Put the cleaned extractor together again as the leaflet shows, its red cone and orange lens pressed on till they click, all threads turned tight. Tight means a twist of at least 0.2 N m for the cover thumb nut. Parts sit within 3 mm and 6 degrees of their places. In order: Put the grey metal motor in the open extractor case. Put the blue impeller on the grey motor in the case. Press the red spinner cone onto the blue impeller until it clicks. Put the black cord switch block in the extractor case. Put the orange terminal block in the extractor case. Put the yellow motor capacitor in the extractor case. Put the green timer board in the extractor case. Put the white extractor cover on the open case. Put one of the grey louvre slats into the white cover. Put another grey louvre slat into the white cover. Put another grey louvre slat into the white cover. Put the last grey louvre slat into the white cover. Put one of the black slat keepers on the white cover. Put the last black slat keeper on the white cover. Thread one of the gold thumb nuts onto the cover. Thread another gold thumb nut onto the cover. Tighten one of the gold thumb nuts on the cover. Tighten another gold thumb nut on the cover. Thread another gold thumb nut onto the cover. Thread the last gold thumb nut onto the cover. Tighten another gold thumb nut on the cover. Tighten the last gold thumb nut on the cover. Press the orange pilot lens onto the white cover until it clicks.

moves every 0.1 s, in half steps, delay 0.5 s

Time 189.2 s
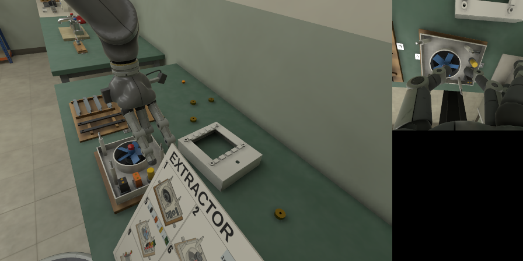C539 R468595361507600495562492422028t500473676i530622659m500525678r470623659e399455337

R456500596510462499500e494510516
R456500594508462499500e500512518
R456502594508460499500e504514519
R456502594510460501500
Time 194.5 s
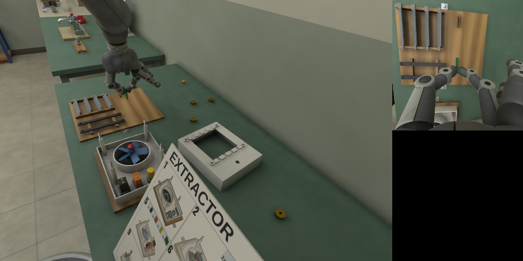C539 R442597428491595530585492552000t500488676i530612667m500510679r470617664e414464345

R551470409
R551472409
R551472409
R551472411
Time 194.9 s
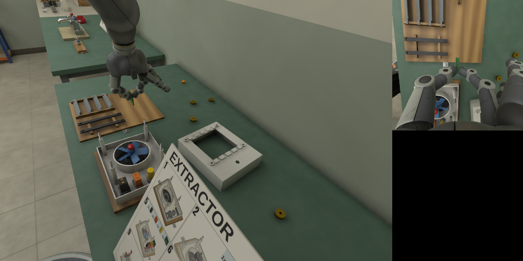C539 R453590408491595530586492551000t500488676i530611667m500510679r470617664e416457331

R549470410
R549472410
R549472410
R551474411
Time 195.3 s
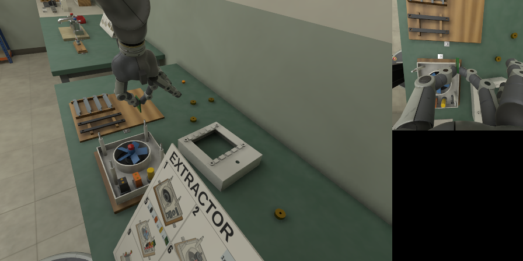C539 R464584388491595529586492551000t500488676i530611667m500510679r470617664e416452319

R551480413
R542506426
R532536443
R519558468498502500500
